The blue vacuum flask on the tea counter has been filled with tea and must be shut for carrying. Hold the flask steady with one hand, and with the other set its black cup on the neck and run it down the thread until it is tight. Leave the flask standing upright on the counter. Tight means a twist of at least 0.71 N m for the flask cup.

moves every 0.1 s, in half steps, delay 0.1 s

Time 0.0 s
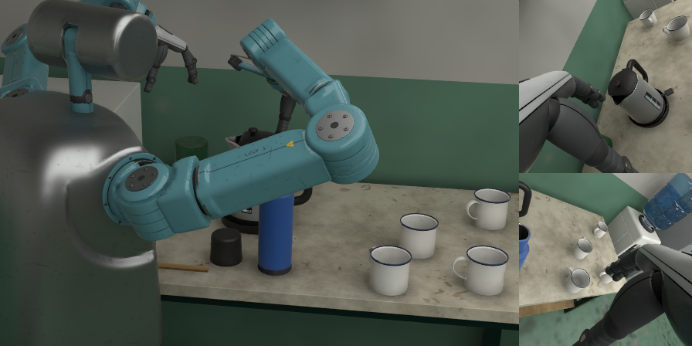C523 R528644626500600500579500561096t515488623i521606624m504606625e538617547 L459644711500600500421500439096t515512623i521394624m504394625e379630721

hold
R502508503504500502500 L507508496
R505518511508498509500 L516520488501496502500
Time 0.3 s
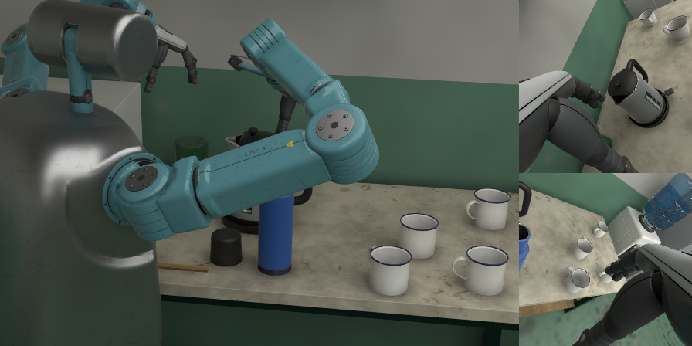C523 R528644626500600500579500561096t515488623i521606624m504606625e538617547 L459644711500600500421500439096t515512623i521394624m504394625e379630721

R510536524518496517500 L534540475502494503500
R515556536526492527500 L550560463505490504500
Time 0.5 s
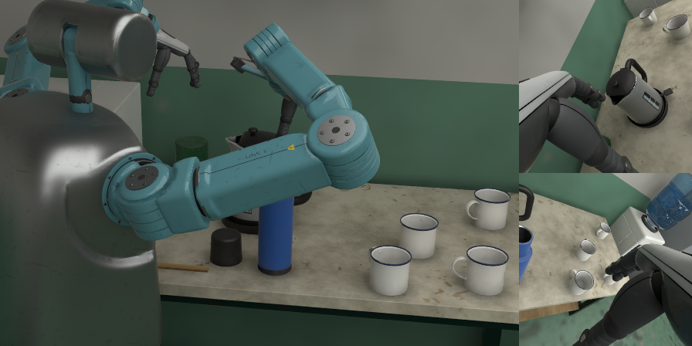C523 R528647628496600504578501562096t515488623i521606624m504606625e539619546 L461647710499600500422500437096t515512623i521394624m504394625e381630721

R518568541530492531500 L558572457506490506500
R517570543533492531500 L560574456506490506500
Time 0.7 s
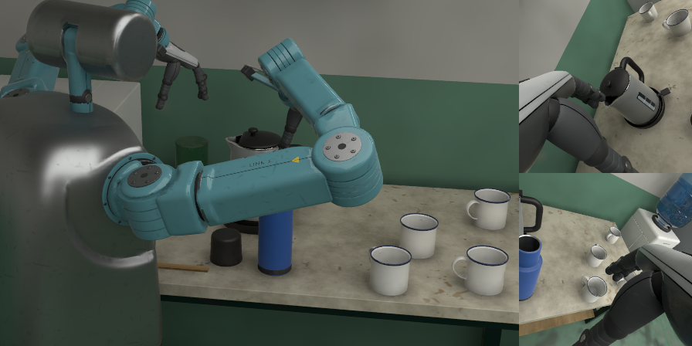C523 R530653633485598514576503565096t515488623i521606624m504606625e540625544 L467654705497600502424499435096t515512623i521394624m504394625e387630722

R516572546534492533500 L560574456506488506500
R516572546534492533500 L559576455506488506500e595506491
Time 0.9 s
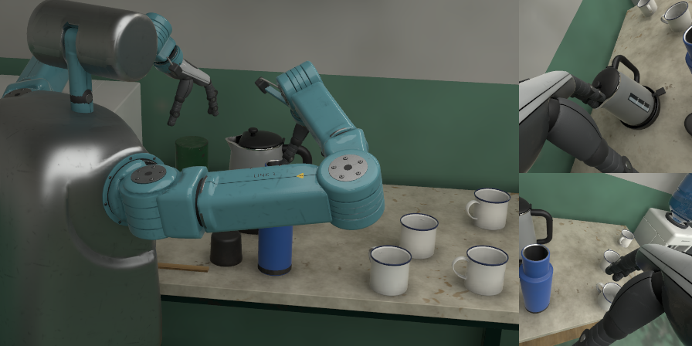C523 R531660638474593524574504567096t515488623i521606624m504606625e542632541 L473662701495600504427499432096t515512623i521394624m504394625e396631722

R518572545534492533500 L557578456506488506500
R515572544534492533500 L555578459505490504500
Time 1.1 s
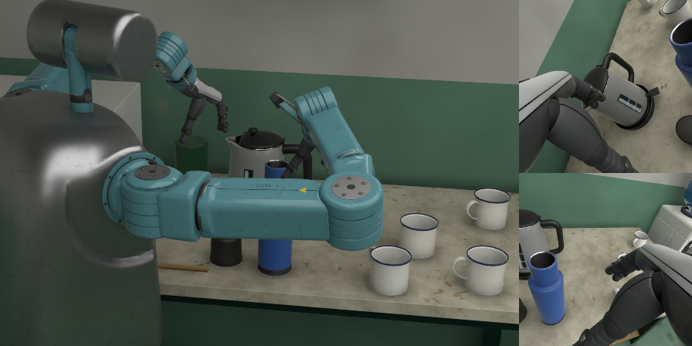C523 R532667643462586534571504570096t515488623i521606624m504606625e542640538 L479670696492599506430499428096t515512623i521394624m504394625e406632721

R514574546533492534500 L550584463505490504500
R515574547534492533500 L542590469505488504500
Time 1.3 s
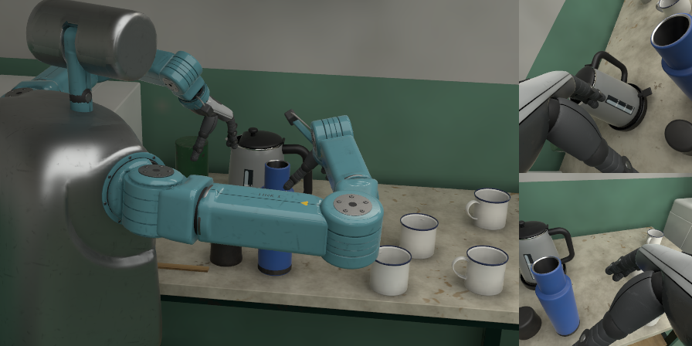C523 R533675648451576542568505573096t515488623i521606624m504606625e542647537 L485679692490599507433499426096t515512623i521394624m504394625e416634719

R513574548534492533500 L534596475505488504500
R510574550533492531500 L524600481506490506500e552546478
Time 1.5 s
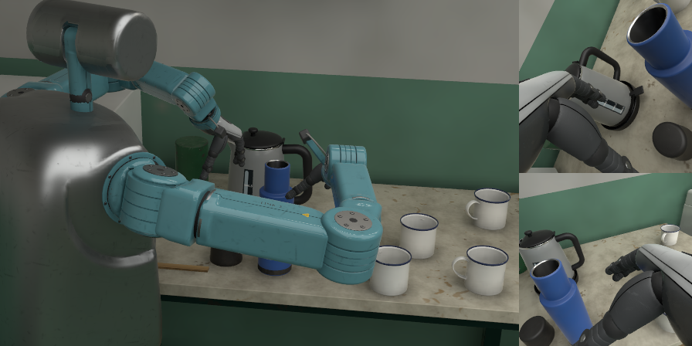C523 R534682653440564548565504576096t515488623i521606624m504606625e541654538 L489688689488599509437499423096t515512623i521394624m504394625e424638717

R502572553532494530500 L514600489506490506500e540546480
R495568553530494531500 L507598496505490504500e527548483
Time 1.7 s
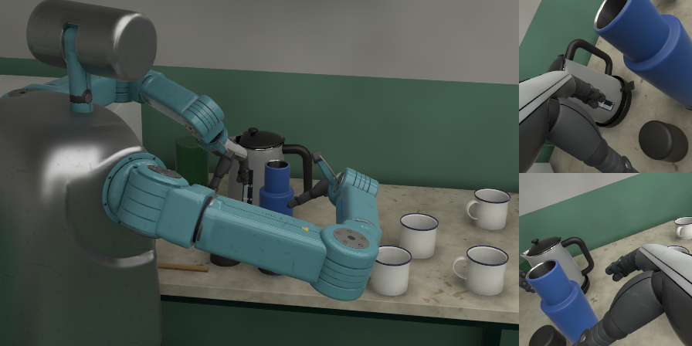C523 R535689659432551553562502578096t515488623i521606624m504606625e540663542 L491699687485598511440499420096t515512623i521394624m504394625e430643714

R488552542524496523500 L501580497504492502500
R484534528 L497556499
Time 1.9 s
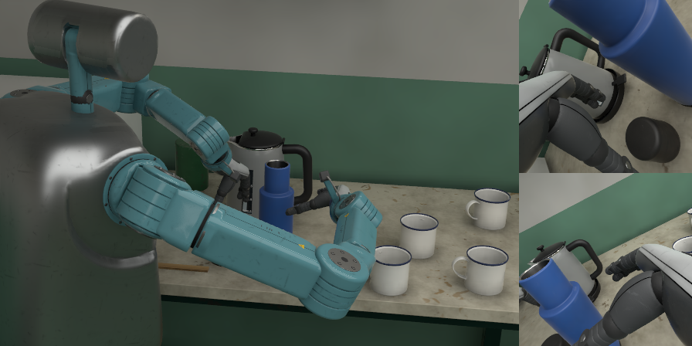C523 R534695664426537556560501580096t515488623i521606624m504606625e537674547 L492709687483598511443500418096t515512623i521394624m504394625e434649712

R486516516 L498528501
R493506507 L498510501
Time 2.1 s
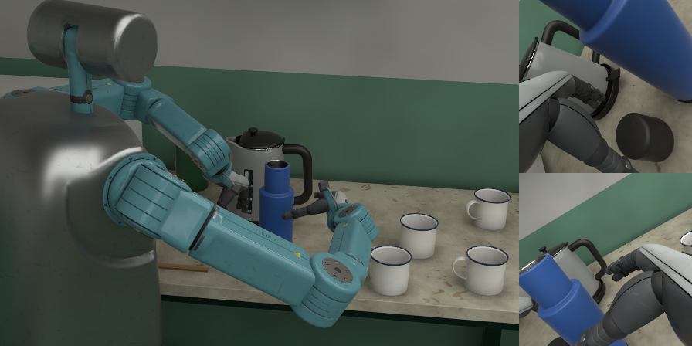C523 R532698667425534557560500580096t515488623i521606624m504606625e534680550 L492714687482598512443500418096t515512623i521394624m504394625e435652711

hold
hold
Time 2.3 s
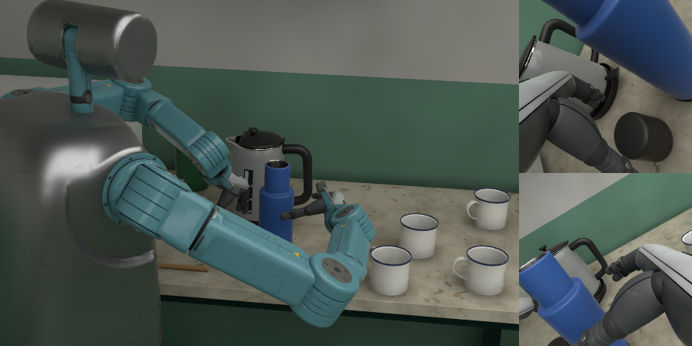C523 R532699667425534557560500580096t515488623i521606624m504606625e534681551 L491715687483598512443500418096t515512623i521394624m504394625e435653711

R498500501 L500502500m500501500
R491504508 L498508501t500496501i500505501m500505500
R480510517 L498518501
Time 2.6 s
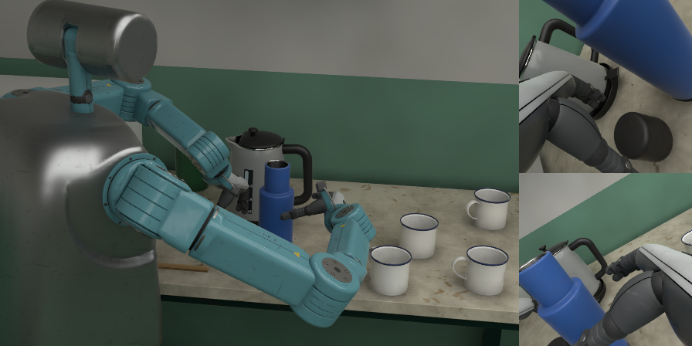C523 R531699667425534557561500580096t515488623i521606624m504606625e534681551 L491715687483598512443500418096t515512623i521394624m504394625e434653711

R466516525 L498530504t500496501i500505501m500505500
R457520533e497502525 L498538504t500496501m500501500
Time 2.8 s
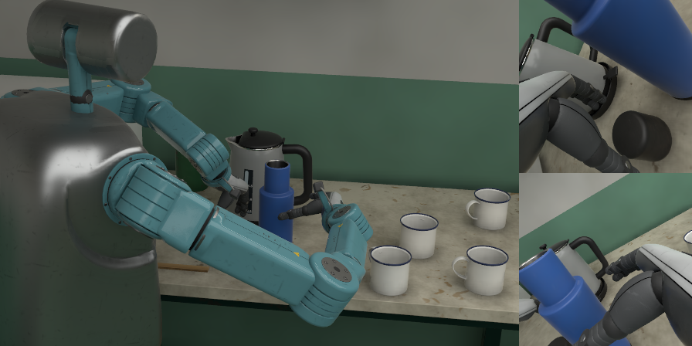C523 R530700669425534557560500580096t515488623i521606624m504606625e534681552 L491717687483598512443500418096t515509624i521399625m504398625e434654711

R453522538e497502530 L496542505t500489502i500506501m500502500
R453522538e495504534 L498540504t500498500i500501500m500501500
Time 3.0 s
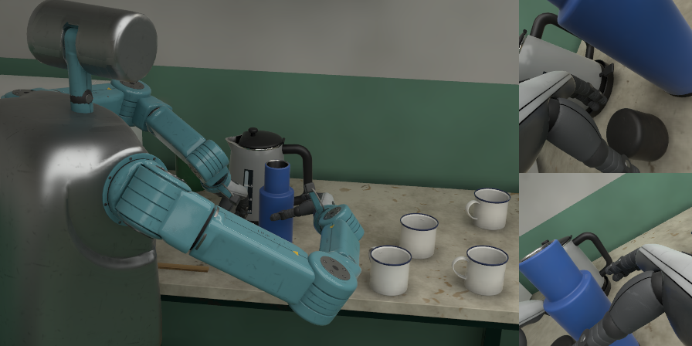C523 R525702672425534557560500580096t515488623i521606624m504606625e533682555 L491721688482598512443500418092t515507624i521400626m504399625e434656711

R458520535e495504531 L498538504t500493501i500504501m500504500
R466516528e495502526 L499532503t500503499i500498499m500501500
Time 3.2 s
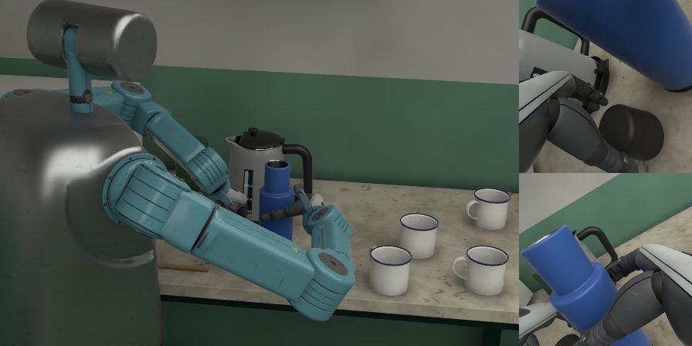C523 R520704677425534557560500580096t515488623i521606624m504606625e533682558 L490725688482598512443500418084t515501625i521404626m504400625e434658711

R475514520e496502521 L498524501
R484508512e498500513 L499514503
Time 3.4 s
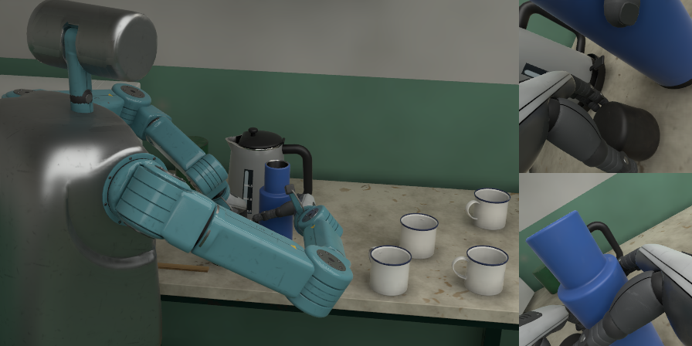C523 R516706680425534557560500580096t515488623i521606624m504606625e532683561 L490729688482598512443500418083t515501625i521404626m504402625e434660710

R493504507e499500505
Re501498502 Lt500501500
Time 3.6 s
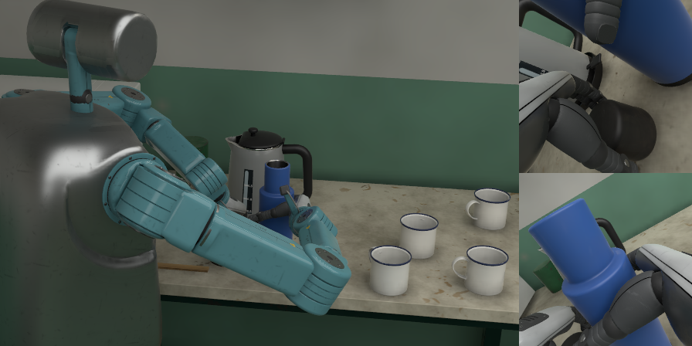C523 R514707681425534557560500580096t515488623i521606624m504606625e532683563 L490730689483598512443500418087t515504625i521402625m504401625e433661710

R500500500
hold
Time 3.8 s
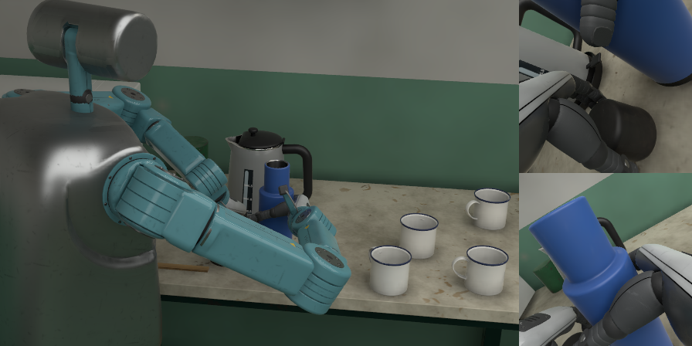C523 R514707682425534557560500580096t515488623i521606624m504606625e532683563 L490730689483598512443500418088t515504625i521402625m504401625e433661710

Rt500502501m500497500 Lt500498500i500504500m500503500
Rt500505501m500495500 Lt500492500i500509500m500508500
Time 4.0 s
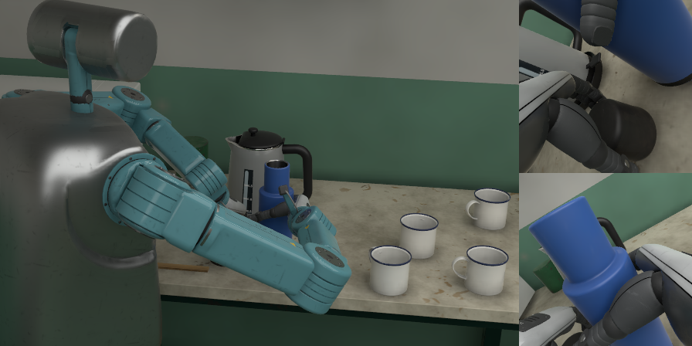C523 R514707682425534557560500580096t515488623i521606624m504606625e532683563 L490730689483598512443500418088t515505625i521402625m504401625e433661710

R498502501t500504501m500495500 Lt500489500i500513500m500512500
Rt500506501m500495500 Lt500490500i500513500m500512500
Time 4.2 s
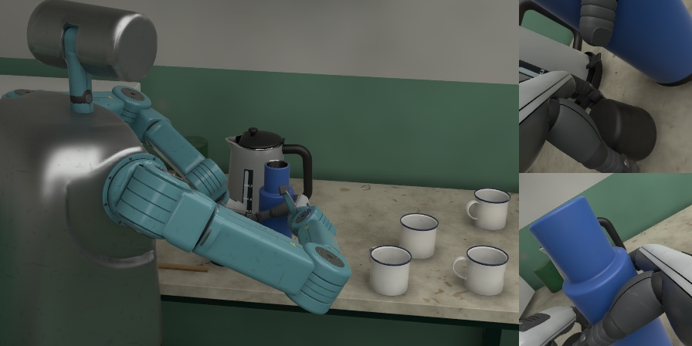C523 R514707681425534557560500580096t515490624i521606624m504604625e532683563 L490730689483598512443500418081t515502625i521406625m504405625e433661710

Rt500506500m500495500 L500500500500498500500t500490500i500506500m500512500
Rm500495500 Lt500489500i500508500m500501500
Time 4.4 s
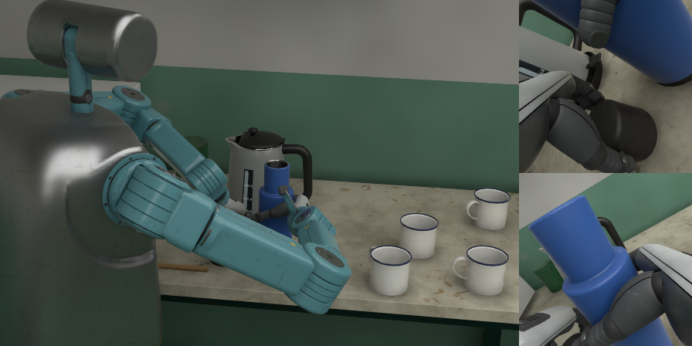C523 R514707682425534557560500580096t515493624i521606624m504601625e532683563 L490730689483598512443500418069t515496625i521412625m504413625e433661710

Rt500504500m500495500 L499498498t501474498i499516499m500503499
Rt500505500m500495500 L499486498t502462494i499524497m500508498
